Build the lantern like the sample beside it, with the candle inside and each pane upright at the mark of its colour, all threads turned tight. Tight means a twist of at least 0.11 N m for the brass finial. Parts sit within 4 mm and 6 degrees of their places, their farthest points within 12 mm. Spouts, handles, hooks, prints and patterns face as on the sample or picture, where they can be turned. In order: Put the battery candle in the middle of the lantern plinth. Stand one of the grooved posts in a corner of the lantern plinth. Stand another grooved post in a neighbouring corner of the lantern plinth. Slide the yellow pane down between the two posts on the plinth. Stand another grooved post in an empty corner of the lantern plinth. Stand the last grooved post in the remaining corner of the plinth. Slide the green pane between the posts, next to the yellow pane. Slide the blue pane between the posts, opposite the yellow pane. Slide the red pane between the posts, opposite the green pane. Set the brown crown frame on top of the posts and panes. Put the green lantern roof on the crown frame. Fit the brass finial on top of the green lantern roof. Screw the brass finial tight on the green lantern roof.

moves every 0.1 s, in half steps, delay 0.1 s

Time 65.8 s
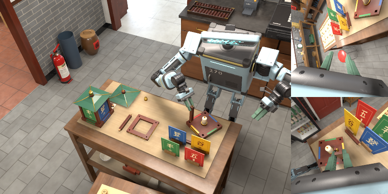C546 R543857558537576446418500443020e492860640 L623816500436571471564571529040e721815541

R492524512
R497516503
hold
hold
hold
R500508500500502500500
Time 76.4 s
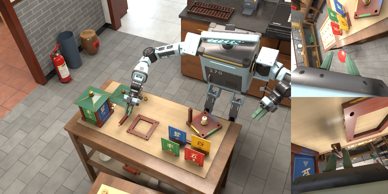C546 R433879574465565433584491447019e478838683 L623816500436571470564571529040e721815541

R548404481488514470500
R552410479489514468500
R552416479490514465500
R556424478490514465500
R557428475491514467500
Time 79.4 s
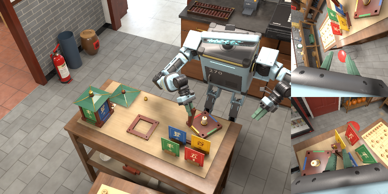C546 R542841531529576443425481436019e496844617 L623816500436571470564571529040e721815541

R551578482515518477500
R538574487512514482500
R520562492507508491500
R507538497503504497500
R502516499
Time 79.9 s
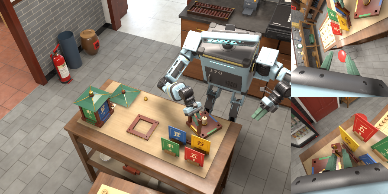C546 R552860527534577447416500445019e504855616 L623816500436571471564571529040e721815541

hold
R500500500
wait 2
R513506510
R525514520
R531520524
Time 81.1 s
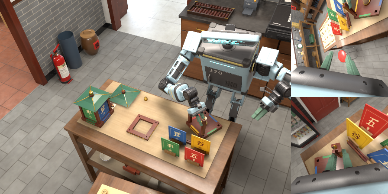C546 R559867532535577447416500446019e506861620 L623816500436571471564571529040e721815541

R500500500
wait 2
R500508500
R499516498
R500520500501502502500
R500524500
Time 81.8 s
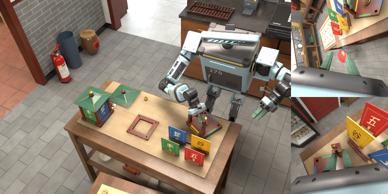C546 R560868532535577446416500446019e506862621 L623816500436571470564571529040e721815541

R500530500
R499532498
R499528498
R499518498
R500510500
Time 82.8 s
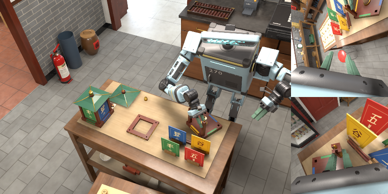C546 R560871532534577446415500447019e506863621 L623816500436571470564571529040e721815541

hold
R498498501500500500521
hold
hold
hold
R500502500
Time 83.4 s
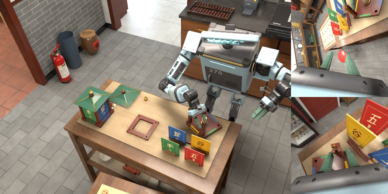C546 R559871532534577446415500447040e506863621 L623816500436571470564571529040e721815541

hold
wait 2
R494486511
R485468523
R477450535
R472442537500496500500e475480508
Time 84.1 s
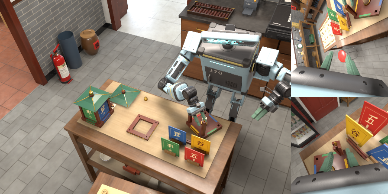C546 R557866536534577446415500447040e504862622 L623816500436571471564571529040e721815541

R463444515500486500500
R457456485500474500500
R454472454500468500500
R453486437502466499500
R456494427502468499500
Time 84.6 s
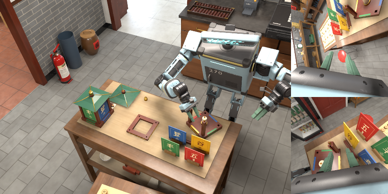C546 R547855533544577453427500431040e499854621 L623816500436571470564571529040e721815541

R461500423500468500500
R472510429498468501500
R485520439498472501500
R500528457498482501500
R511528474
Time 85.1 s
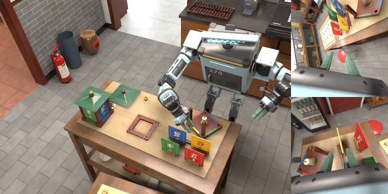C546 R539857515556576468449500414040e505842606 L623816500436571470564571529040e721815541

R511518489501498502500
hold
hold
hold
hold
R512518493500502500486
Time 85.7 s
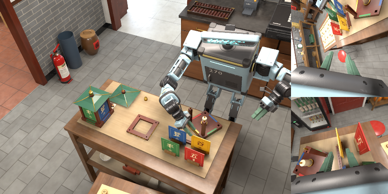C546 R541860513556577469451500413040e509841603 L623816500436571470564571529040e721815541

R526536483
R535546480
R533544480498500501500
R526536485
R520526490
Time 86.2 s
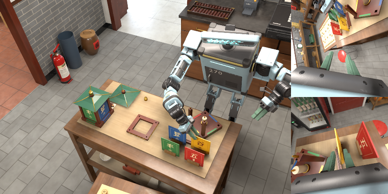C546 R547868509556577468451500413026e513844601 L623816500436571470564571529040e721815541

R510514494
hold
hold
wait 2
R500500500500500500474
hold
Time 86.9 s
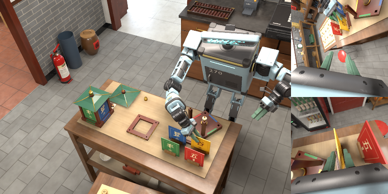C546 R550872508555577468450500413026e515845601 L623816500436571470564571529040e721815541

hold
hold
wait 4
R500490500
R500472500
R500452500e500484494
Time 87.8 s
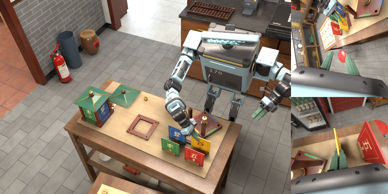C546 R550871508555577468450500413003e515845601 L623816500436571471564571529040e721815541

R498444501
R500432504500502500500
R501412513500506500500
R501402523500510500500
R499398530500512500500
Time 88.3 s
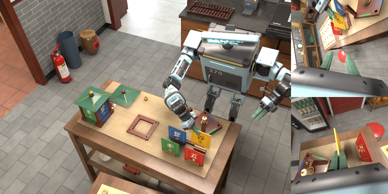C546 R549854509555577467449499414003e513838599 L623816500436571471564571529040e721815541

R498400539502514499500
R499406548502516499500e475478512
R500412560500520500500e472486517
R499420569500520500500
R499432580502522499500
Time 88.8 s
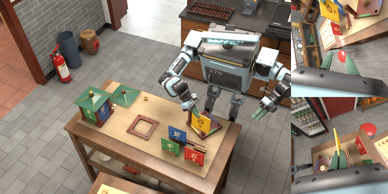C546 R549828520549577459436500423003e506831602 L623816500436571471564571529040e721815541

R499450591502526499500
R498474593502528499500e453498544
R497500591502530499500e447500555
R499526569502524499500e461512548
R501542536502512499500
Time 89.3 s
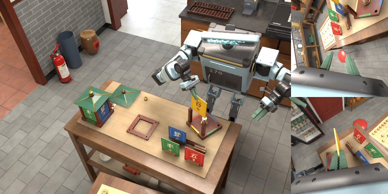C546 R549817544537577448419500441003e494830613 L623816500436571471564571529040e721815541

R502538510502504499500
R500520500
R500504500
hold
hold
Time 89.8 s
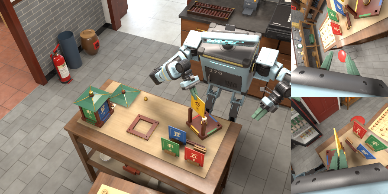C546 R549823549534578447416500446003e491834618 L623816500436571470564571529040e721815541

hold
hold
R499504498
R499510498
R500512500500498500500
R500510500
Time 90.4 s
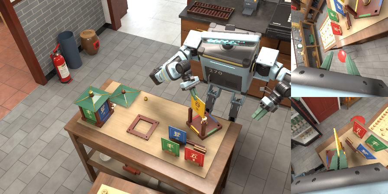C546 R549825549534578447416500446003e491834618 L623816500436571470564571529040e721815541

R499510498
R499512498
R500512500
R500512500499498498500
R500512500
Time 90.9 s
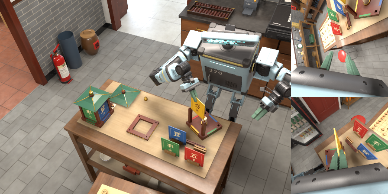C546 R549828548535577447416500445003e491836619 L623816500436571471564571529040e721815541

R500510500500500500500
R502510499
R502512499
R500510500
R500506500
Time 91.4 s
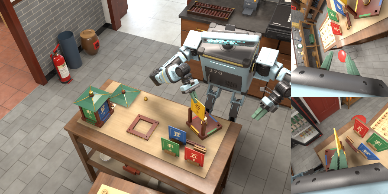C546 R549831548535577447417501445003e491839620 L623816500436571470564571529040e721815541

hold
hold
R501518502
R499538503
R499552503
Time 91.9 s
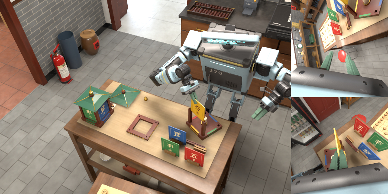C546 R549834548535577447417500445003e491840621 L623816500436571470564571529040e721815541

R498558501502502499500
R501562502
R501562502
R501564502
R498562501
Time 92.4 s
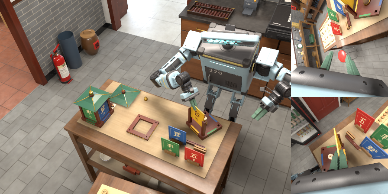C546 R549850549535578447416501446003e491849628 L623816500436571471564571529040e721815541

R500556500500500500500
R500550500
R501540502
R501528502
R500514500
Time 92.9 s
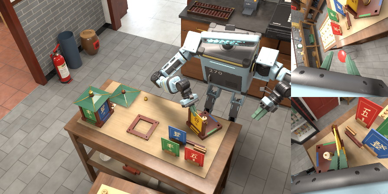C546 R549863549534577447416501446003e492856634 L623816500436571470564571529040e721815541

hold
R500500500
hold
R500500500500500500523
hold
hold
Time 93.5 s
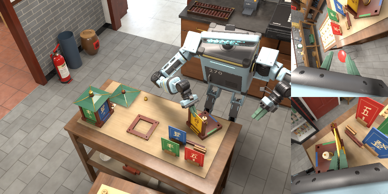C546 R549865549535578447416501446011e492857635 L623816500436571470564571529040e721815541

hold
hold
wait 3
R494484511 L484514504508498499500
R484466524 L466530507516496498500
R473448536 L446548511526492496500
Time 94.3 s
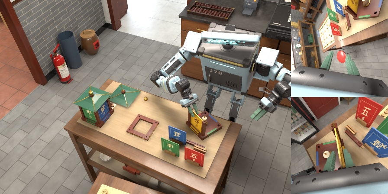C546 R548862551535578447416501446026e492857635 L621818501436572473564569533040e720815540

R466438544500502500500 L434560513533490496500
R449434544499508498500 L424570515533490498500
R434436541497516499500 L419574517533490498500
R425442538497520499500 L416574516531490496500
R420448536497520499500 L416574516529492497500
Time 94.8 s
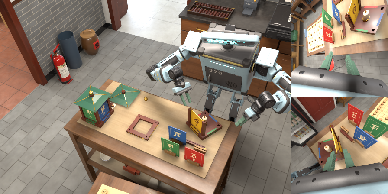C546 R535846562530576443412500453026e484848644 L602835504441580490562554557040e704822530

R416450533496518500500 L416574516527492498500
R416452531496518500500 L419572517526492496500e430528480
R414452532497518499500 L417572518526492496500
R414452532497518499500 L417572518527492498500
R414452532496520500500 L417574518527490498500
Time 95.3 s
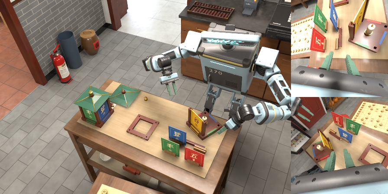C546 R512832571521574436405500469026e477839660 L579855509444582507559534573040e684831523

R416454531496520500500 L418572515527490498500
R417456530495520498500 L419574517531490496500
R422460526497520497500 L419572519532490498500
R438468522497518499500e499486524 L424570519529490497500
R456476515498514501500e500490515 L428568520527492498500
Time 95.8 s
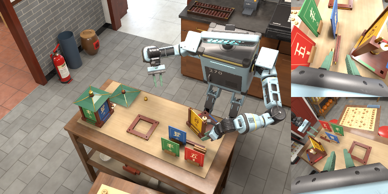C546 R490820579509571431401501487026e475831674 L557875514444579525553510584040e662841524

R477488507 L446556517516494498500
L465540514508496499500
L483522507
hold
hold
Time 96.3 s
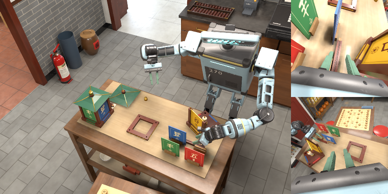C546 R486818581506571430400500492026e475830676 L546886517445577532550499587040e648847528

L500498500
hold
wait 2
L488516503
L475530508
L470538512501498502500
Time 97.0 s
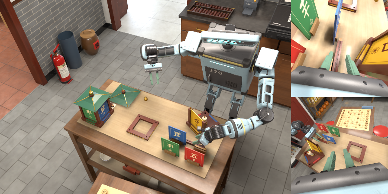C546 R486818581506571430400500492026e475830676 L545887517444577532549500587040e647847529

L472534511
L478530511
L484522508
L491514504
hold
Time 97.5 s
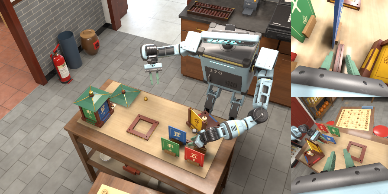C546 R486818581506571430400500492026e475830676 L538895520444576532549500587040e641851532

hold
hold
hold
L500498500500500500460
hold
hold
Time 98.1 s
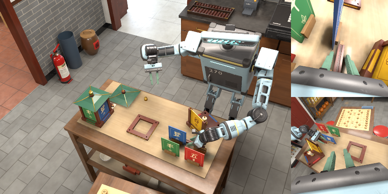C546 R486818581506571430400500492026e475830676 L538896520444576531549500587030e640851533

hold
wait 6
L500492500
L500474500
L500452500
L500432500
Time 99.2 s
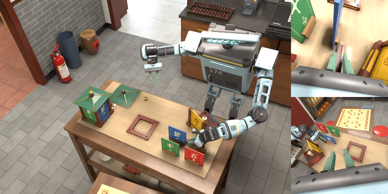C546 R486818581506571430400500492026e475830676 L538893520444576531549500587019e641850532

L499416498
L499400498
L500392500
L500390500
L500394500503498497500
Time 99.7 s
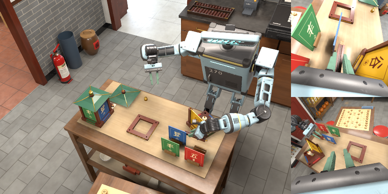C546 R486818581506571430400500492026e475830676 L538870520444576531549500587019e641840527

L501400504506492493500
L506416510511486489500
L511438517516480485500
L513456521521476483500
L513468521521474481500
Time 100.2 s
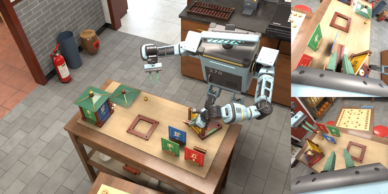C546 R486818581506571430400500492026e475830676 L539846522446578531539490591019e640827525

L514472520521474481500
L515476522521474481500
L515480522521474481500
L513480523521474481500
L515482526521474481500
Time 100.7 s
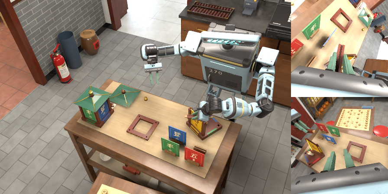C546 R486818581506571430400500492026e475830676 L543838528452581534512468594019e640822524

L517484526521474481500
L517484528521474481500
L517486528521474481500
L516488530521476481500
L517490532521476481500
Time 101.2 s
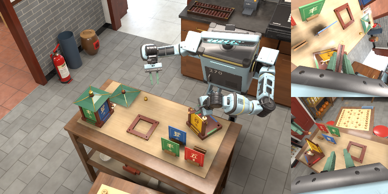C546 R486818581506571430400500492026e475830676 L548834536457582538482451585019e642819523

L519492531521474481500
L521496531521474481500
L521498532521474481500
L520500535522474480500
L518502534521474481500
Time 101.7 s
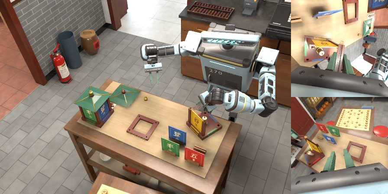C546 R486818581506571430400500492026e475830676 L553832544462581544454442567019e645819522

L518504534521474481500
L520508533521474481500
L520510533521476481500
L520512533521476481500
L520514533521474481500
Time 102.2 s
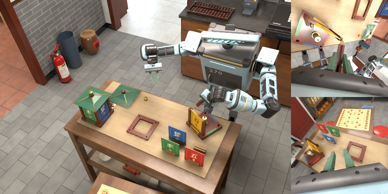C546 R486818581506571430400500492026e475830676 L558834553465579550430442542019e649820521

L520518533522474480500
L519520531521474481500
L517524532521474481500
L516524530521474481500e523508498
L515526528521474481500
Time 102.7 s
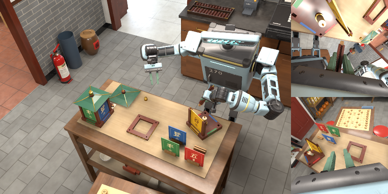C546 R486818581506571430400500492026e475830676 L563839562465575556414451512019e654824521

L515528526521474481500
L515530526521476481500
L514532525521476481500
L513534523521474481500
L513538523521474481500
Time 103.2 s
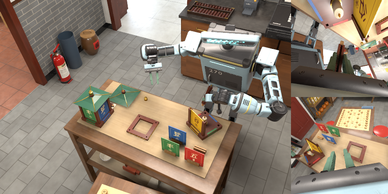C546 R486818581506571430400500492026e475830676 L567847569464570561407468482019e660828521

L513542523521474481500
L512546525521474481500
L511556523519476482500
L513566521519476482500
L508566516516482485500
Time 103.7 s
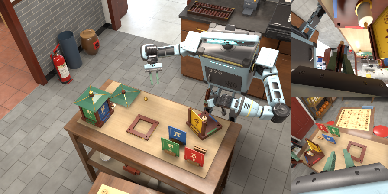C546 R486818581506571430400500492026e475830676 L570860576460566564411490455019e666835522

L506556510508490493500
L502540506503496497500
L501518502
hold
hold
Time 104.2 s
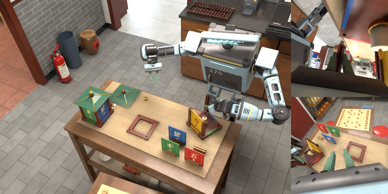C546 R486818581506571430400500492026e475830676 L572873578459563565416500446019e669842524

hold
hold
L499516496498498501500
L498532494497498499500
L499534496
L497526499497498499500
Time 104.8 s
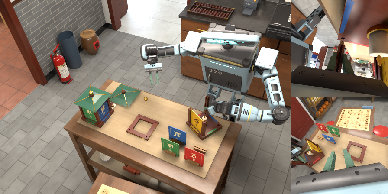C546 R486818581506571430400500492026e475830676 L571877577459564564416500446019e669843525

L499514498
L500504500500500500500
hold
hold
L502510499
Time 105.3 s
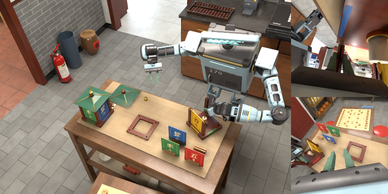C546 R486818581506571430400500492026e475830676 L571880577458565564416500445019e669844525

L502518499
L502524499
L501528497
L501532497
L502532499
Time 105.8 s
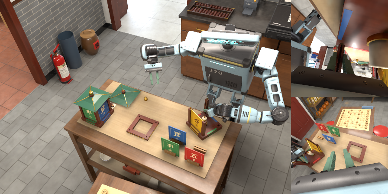C546 R486818581506571430400500492026e475830676 L571882577458563565416500445019e669846526

hold
hold
L504512499
L504502499
hold
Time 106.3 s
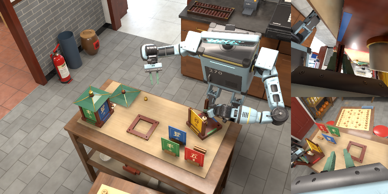C546 R486818581506571430400500492026e475830676 L571883577458564565416500445019e670847526

L503500497
hold
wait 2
L500500500500500500500
hold
hold
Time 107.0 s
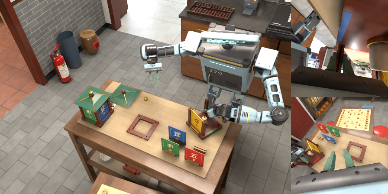C546 R486818581506571430400500492026e475830676 L571883577458564564416500445019e669847526

hold
L502500499500500500510
L502500499500500500509
L500500500
hold
L500494500
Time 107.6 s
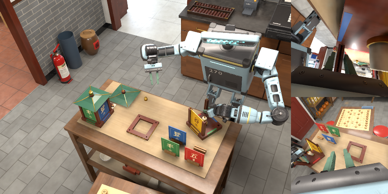C546 R486818581506571430400500492026e475830676 L571883577458564564416500445028e669846526

L500476500499502498500
L499456498
L498446501499500498500
L497440503
L497438503
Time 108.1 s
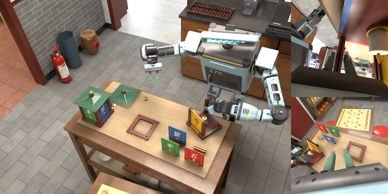C546 R486818581506571430400500492026e475830676 L571874577459565564416500446028e668842524

L497438503
L496440506
L496444506
L495450504
L497464503
